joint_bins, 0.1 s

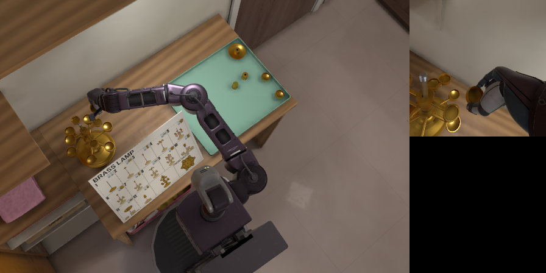R joints 96 4 -102 69 68 -57 76, 614 116 272, -2 20 -98, 100 6 -1, 21, tips 12 16 104, 13 61 105, 5 38 53, -8 36 47, -18 35 42. Torso joints 679. Base. Camera -34 166 1688, 23 -22 -95, -55 -83 6

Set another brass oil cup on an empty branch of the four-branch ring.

123 114 139 103 133 128 102 19 128 128 128 128 128 128 128 128 128 128 128 128 128 128 128 128 128 128 128
